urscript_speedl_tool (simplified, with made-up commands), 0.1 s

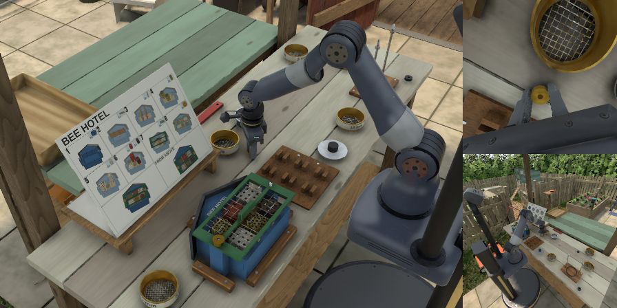R 64 1120 1241, 1 100 0, -23 0 97, 29. Base. Camera 1139, 0 67 74, 100 0 0

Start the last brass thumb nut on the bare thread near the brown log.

speedl(in_tool([0.015, -0.133, -0.103, 0.01, 0.00, -0.44]), a=5)
rq_move(202)
set_base([0.000, 0.000, 0.00])
